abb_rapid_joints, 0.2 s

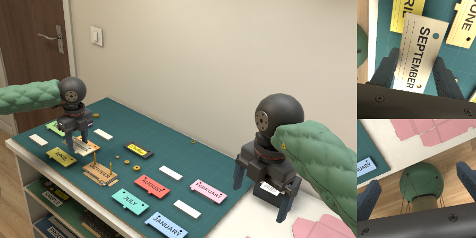R joints 107 39 -84 113 -71 100 -104, 651 -85 1090, 0 0 -100, 0 -100 0, 110. L joints -37 85 45 123 90 -99 -49, 532 579 901, 0 1 -100, 98 21 0, 49. Torso joints 524. Camera 144 -369 1606, 58 64 -51, 77 -64 6
T_ROB_R: MoveAbsJ [107.2,39.3,-84.4,113.2,-71.3,99.6,-103.8], vmax, fine, tool0;
T_ROB_R: g_MoveTo 110.0;
T_ROB_L: MoveAbsJ [-37.3,84.8,45.0,122.6,90.1,-98.7,-49.0], vmax, fine, tool0;
T_ROB_L: g_MoveTo 49.0;
Set_torso [523.8];

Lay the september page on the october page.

T_ROB_L: MoveAbsJ [-37.5,90.8,41.8,124.6,92.8,-93.0,-43.0], vmax, fine, tool0;
T_ROB_L: g_MoveTo 44.2;
